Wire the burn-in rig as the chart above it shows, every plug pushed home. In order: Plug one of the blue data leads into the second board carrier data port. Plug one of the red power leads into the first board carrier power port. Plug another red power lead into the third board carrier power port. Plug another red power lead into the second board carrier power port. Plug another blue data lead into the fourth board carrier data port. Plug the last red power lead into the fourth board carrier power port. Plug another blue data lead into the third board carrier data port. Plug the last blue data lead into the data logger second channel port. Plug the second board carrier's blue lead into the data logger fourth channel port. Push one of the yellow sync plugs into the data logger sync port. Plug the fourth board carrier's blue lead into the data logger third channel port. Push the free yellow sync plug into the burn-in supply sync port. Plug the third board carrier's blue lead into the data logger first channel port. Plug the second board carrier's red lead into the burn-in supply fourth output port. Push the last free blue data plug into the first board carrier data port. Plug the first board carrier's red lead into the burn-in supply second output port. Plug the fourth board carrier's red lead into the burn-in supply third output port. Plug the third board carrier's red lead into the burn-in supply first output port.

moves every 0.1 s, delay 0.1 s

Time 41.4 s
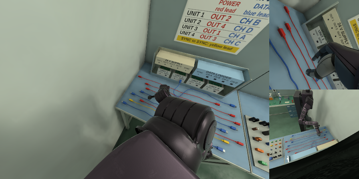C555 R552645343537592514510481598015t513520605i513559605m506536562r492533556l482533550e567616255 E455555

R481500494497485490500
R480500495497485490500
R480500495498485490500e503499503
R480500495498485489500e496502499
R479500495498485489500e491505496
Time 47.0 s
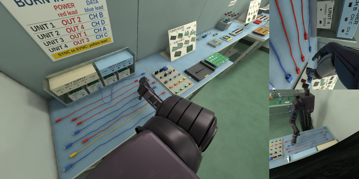C555 R525646372560567544441500580015t513520605i513559605m506536562r492533556l482533550e555619285 E455555

R501516546
R504519531500499500500
R507520517
R505512506
R501504501
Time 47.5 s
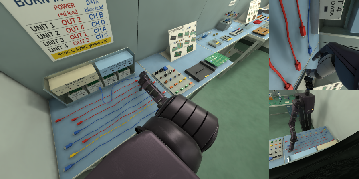C555 R528655389560567544440500580015t513520605i513559605m506536562r492533556l482533550e551617295 E455555

hold
hold
hold
R505507500500503500500
R510514501500505500500
R508516501500505500500
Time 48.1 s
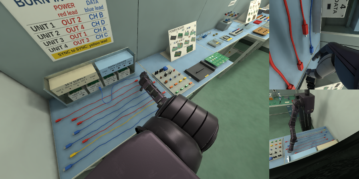C555 R529657390561567543442500581015t513520605i513559605m506536562r492533556l482533550e549618295 E455555

R504514501
R501511500
R500508499
hold
hold
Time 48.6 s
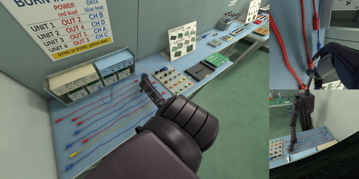C555 R532664390562567541445500583015t513520605i513559605m506536562r492533556l482533550e547619295 E455555

hold
Rt500505500i500497500
hold
Rt500505500i500497500
Rt500505500i500497500
Rt500505500i500497500
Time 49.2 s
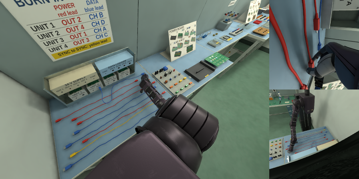C555 R531664390562567541445500583009t513525605i513556605m506536562r492533556l482533550e547619295 E455555

Rt500505500i500497500
Rt500505500i500496500
Rt500505500
Rt500502500i500499500
Rt500506498i500495499m500501499r500500499
